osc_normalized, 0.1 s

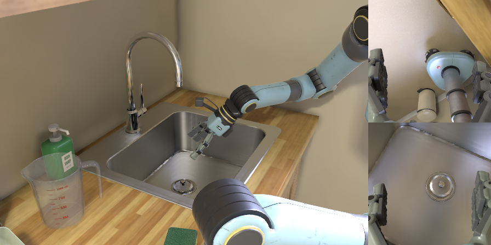R 452 -446 178, 65 -20 -73, -29 -96 0, 104. L 615 241 280, 0 0 -100, 0 -100 0, 104. Camera 738 512 772, -23 -86 -45, -96 27 -1

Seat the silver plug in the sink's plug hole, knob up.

done
